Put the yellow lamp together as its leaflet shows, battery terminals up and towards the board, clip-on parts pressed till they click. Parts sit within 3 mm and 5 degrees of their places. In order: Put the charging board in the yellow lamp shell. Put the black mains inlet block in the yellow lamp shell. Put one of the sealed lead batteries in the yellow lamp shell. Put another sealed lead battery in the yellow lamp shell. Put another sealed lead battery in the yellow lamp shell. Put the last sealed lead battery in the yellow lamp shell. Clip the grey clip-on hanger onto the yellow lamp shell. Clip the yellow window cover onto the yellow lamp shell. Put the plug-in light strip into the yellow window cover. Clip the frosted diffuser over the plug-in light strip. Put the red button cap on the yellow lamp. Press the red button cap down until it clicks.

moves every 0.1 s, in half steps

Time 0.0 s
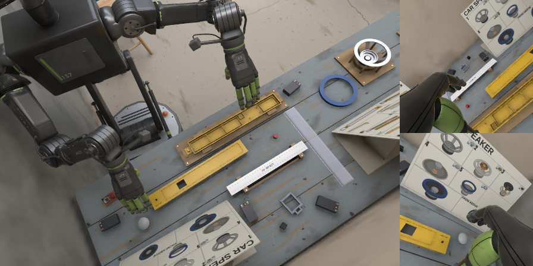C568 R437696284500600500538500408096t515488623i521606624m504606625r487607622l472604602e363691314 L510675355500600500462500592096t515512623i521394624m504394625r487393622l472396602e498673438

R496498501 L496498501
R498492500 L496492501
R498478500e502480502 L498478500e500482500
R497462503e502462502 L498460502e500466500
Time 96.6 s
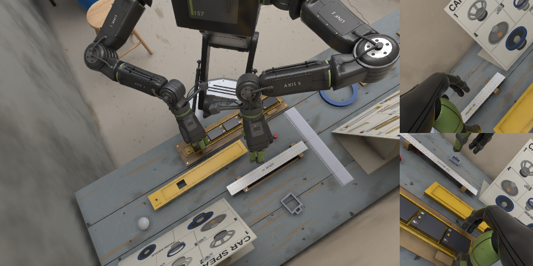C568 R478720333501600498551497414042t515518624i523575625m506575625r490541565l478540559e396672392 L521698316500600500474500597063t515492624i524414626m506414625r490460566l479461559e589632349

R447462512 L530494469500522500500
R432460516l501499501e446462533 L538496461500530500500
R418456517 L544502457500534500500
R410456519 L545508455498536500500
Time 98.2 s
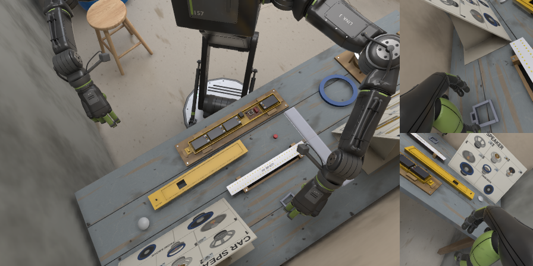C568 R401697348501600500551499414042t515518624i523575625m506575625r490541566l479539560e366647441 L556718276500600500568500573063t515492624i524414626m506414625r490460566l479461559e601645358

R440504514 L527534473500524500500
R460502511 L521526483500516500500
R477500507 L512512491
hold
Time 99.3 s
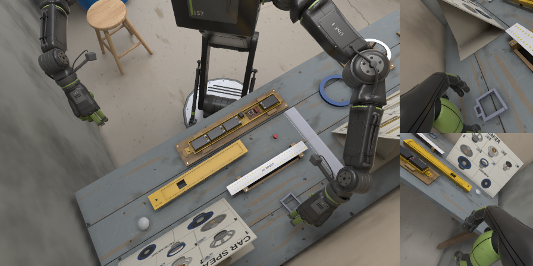C568 R392698350500600500551500414042t515518624i523575625m506575625r490541566l479539560e365646444 L561724271500600500577500564063t515492624i524414626m506414625r490460566l479461559e595652354

hold
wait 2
L489500517500502500500
L482506527
L486520522
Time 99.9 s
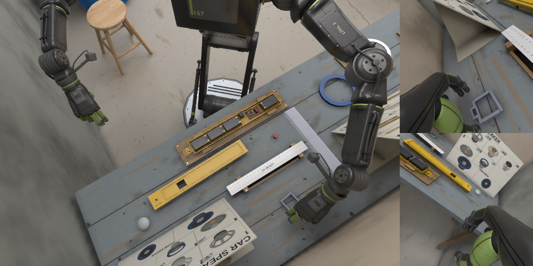C568 R392698350500600500551500414042t515518624i523575625m506575625r490541566l479539560e365646444 L559725274500600500577500563063t515492624i524414626m506414625r490460566l479461559e597652355

L494530512
L497532505
L500528502
L500520502
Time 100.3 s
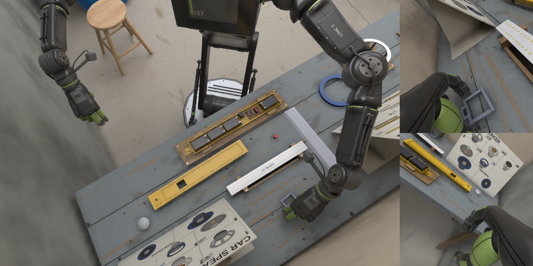C568 R392698350500600500551500414042t515518624i523575625m506575625r490541566l479539560e365646444 L558732275500600500577500563063t515492624i524414626m506414625r490460566l479461559e596655355

L500512502
hold
hold
Lt500494500i500504500m500505500
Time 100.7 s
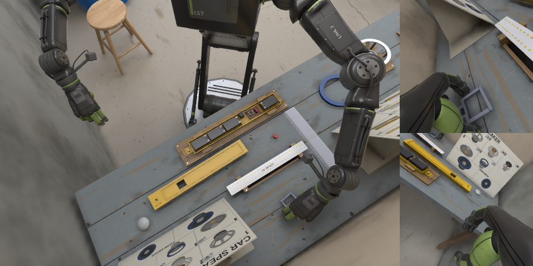C568 R392698350500600500551500414042t515518624i523575625m506575625r490541566l479539560e365646444 L558733275500600500577500563063t515492624i524414626m506414625r490460566l479461559e595656355

hold
Lt500495500i500505500m500505500
Lt500496500i500505500m500505500
Lt500496500i500505500m500505500
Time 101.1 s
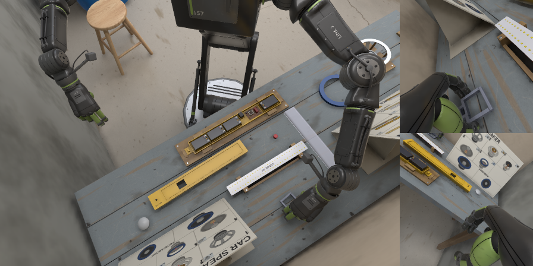C568 R392698350500600500551500414042t515518624i523575625m506575625r490541566l479539560e365646444 L558733275500600500577500563051t515486624i524420626m506421625r490460566l479461559e595656355

Lt500496500i500505500m500505500
Lt500501500i500505500m501500500
Lt500499500i500501500m500501500
Lt501485498i499506499m500507498r500500498l500499499
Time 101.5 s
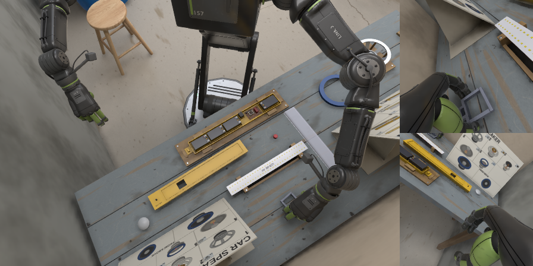C568 R392698350500600500551500414042t515518624i523575625m506575625r490541566l479539560e365646444 L558733275500600500577500563050t515487624i524422626m506422626r490460566l479461559e595656355

Lt502471494i499512498m499514496r500500497l501499498
L500498502t503463490i499517497m500518495r500500497l501500497
L500492502r500500497l501500497
L500486502t503464489i498519496m500519494r500500497e502486498
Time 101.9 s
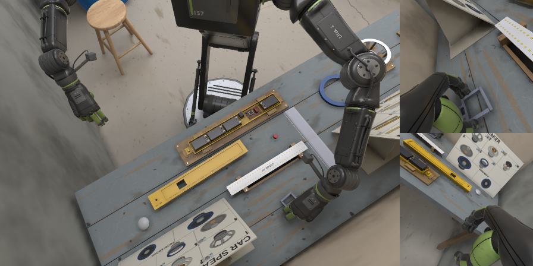C568 R392698350500600500551500414042t515518624i523575625m506575625r490541566l479539560e365646444 L558733275500600500577500563046t515484624i524423625m507423625r490460562l479461556e595656355

Re499494496 L500476502r500500497l500500498
L500470502r500500497l500500498
L500462502
L498462502r500499497l500499498
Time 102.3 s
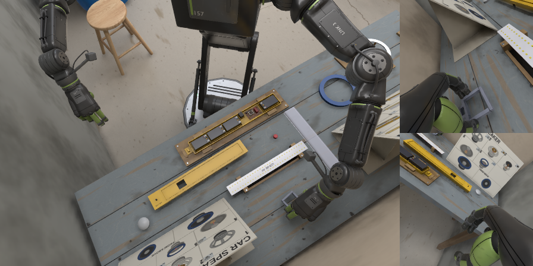C568 R392698350500600500551500414042t515518624i523575625m506575625r490541566l479539560e365645444 L558726275500600500577500563046t515483624i524423625m507423625r491460559l479461553e597652355

L500472500
L500490502
Lr499499499l500499499
hold
L498496502
L486488509498494500500r500498499l500499499
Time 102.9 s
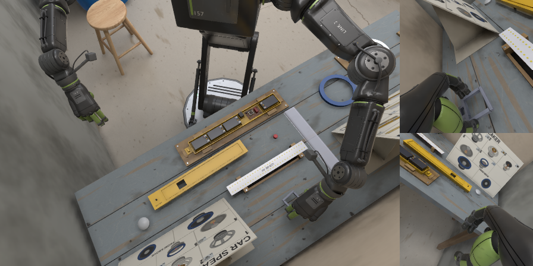C568 R392698350500600500551500414042t515518624i523575625m506575625r490541566l479539560e365645444 L558724275500600500577500563046t515483624i524423625m507423625r490459557l478459552e598651356

L471480517498486500500
L455476527500478500500
L444476531500472500500
L438478533500468500500e496448493
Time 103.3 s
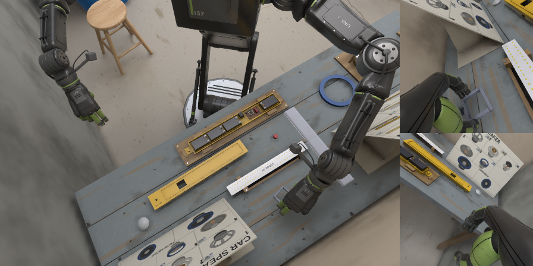C568 R392698350500600500551500414042t515518624i523575625m506575625r490541566l479539560e365645444 L549720280500600500567500574046t515483624i524423625m507423625r490457556l478458551e601644357

L438482535500468500500e490456490
L434484536500468500500e490482490
L433488538500466500500
L432488536500462502500
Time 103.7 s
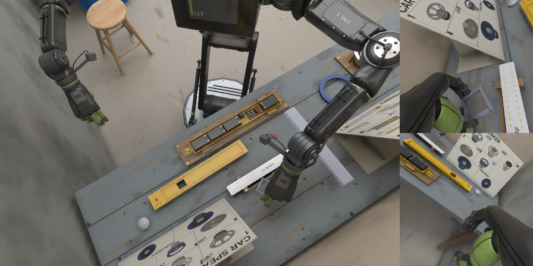C568 R392698350500600500551500414042t515518624i523575625m506575625r490541566l479539560e365645444 L535717287501600500547499588046t515483624i524423625m507423625r490457556l478458551e599638355

L432490536500462502500
L430494536500462500500
L432496536498464500500
L432498536498464500500e441504466
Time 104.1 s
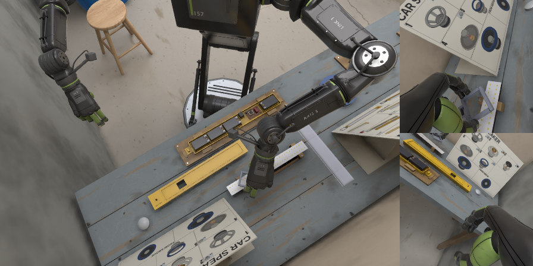C568 R392698350500600500551500414042t515518624i523575625m506575625r490541566l479539560e365645444 L520716295500600500521500598046t515483624i524423625m507423625r490457556l478458551e591641350

L431500538500464500500
L431500538500464500500
L431504538500462500500
L431504538500462502500
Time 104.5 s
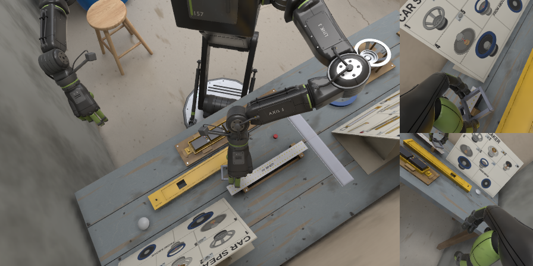C568 R391698350500600500551500414042t515518624i523575625m506575625r490541566l479539560e365645444 L505717303500600500494500600046t515483624i524423625m507423625r490457556l478458551e575643343

L433506538500464502500e411518479
L433510538500464500500e406516485
L433512538500464500500
L437514537500468500500
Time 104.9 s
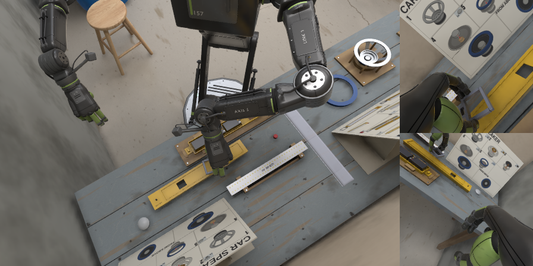C568 R391698350500600500551500414042t515518624i523575625m506575625r490541566l479539560e365645444 L492719310500600500470500595046t515483624i524423625m507423625r490457556l478458551e555648340

L444516533500472500500
L455514527500476500500
L468512520500482500500t504464489i499519496m498520494
L482506512
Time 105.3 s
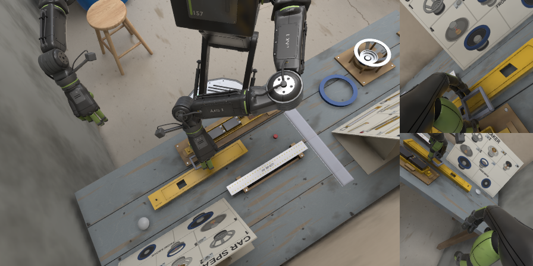C568 R391698350500600500551500414042t515518624i523575625m506575625r490541566l479539560e365645444 L480722316500600501452499587046t515483624i524423625m507423625r490457556l478458551e541653341

hold
L502498502
hold
L500498502498498500500
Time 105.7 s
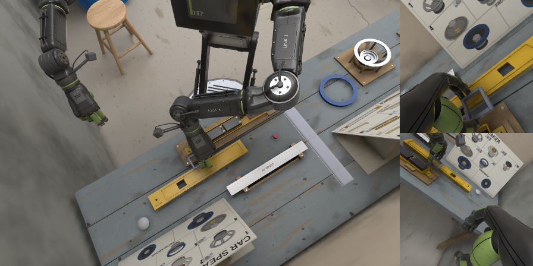C568 R392698350500600500551500414042t515518624i523575625m506575625r490541566l479539560e365645444 L479723317500600501450499586046t516484624i524423625m505423625r490457556l478458551e540654341

L486498509e478496503
L465498518500500500500
L445498527502502500500
L432500534
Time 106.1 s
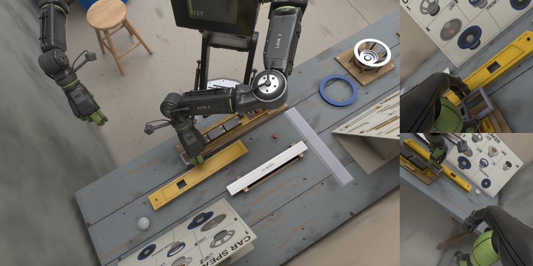C568 R391698350500600500551500414042t515518624i523575625m506575625r490541566l479539560e365645444 L469723321500600501450499586046t516484624i524423625m505423625r490457556l478458551e532654343

L437502531500502500500
L456508522500502500500e455524520
L478512513e479528515
L499512504e498526509
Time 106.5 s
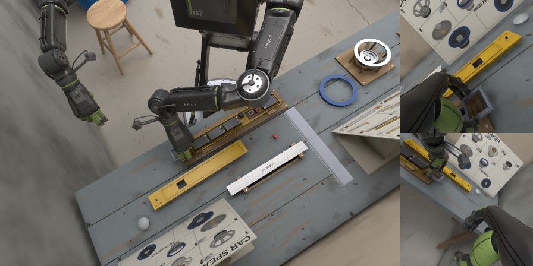C568 R391698350500600500551500414042t515518624i523575625m506575625r490541566l479539560e365645444 L461725325501600502450499587046t516484624i524423625m505423625r490457556l478458551e523659347

L508508500500500502500e505522505
L508504500t502464489m500519494e505518503
L506504501e503514503
L504502501
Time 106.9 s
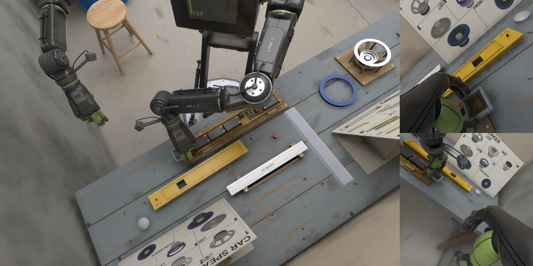C568 R392698350500600500551500414042t515518624i523575625m506575625r490541566l479539560e365645444 L462727325500600502450498587046t516484624i524423625m506423625r490457556l478458551e524663347

L504500501
L505502503
hold
L502500502
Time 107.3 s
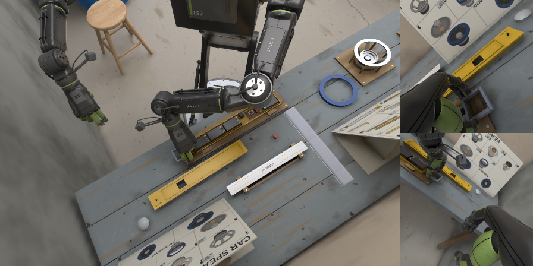C568 R391698350500600500551500414042t515518624i523575625m506575625r490541566l479539560e365645444 L462727325500600502450498587046t516484624i524423625m506423625r490457556l478458551e525663347

L502500500
L502502500
L500502502e497516507
L500502502e498522509
